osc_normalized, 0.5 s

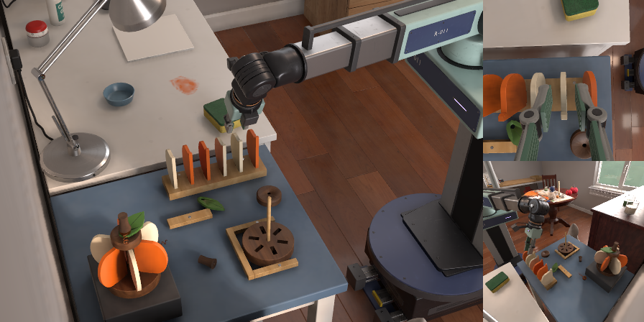R 696 55 145, 0 -45 -89, -100 0 0, 26. Base. Camera 1128 1289 1217, -25 -70 -67, -94 34 -1

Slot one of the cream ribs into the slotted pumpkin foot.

[0.005, -0.103, -0.211, 0.000, 0.000, 0.000, 0.47, 0.000, 0.000, 0.000]
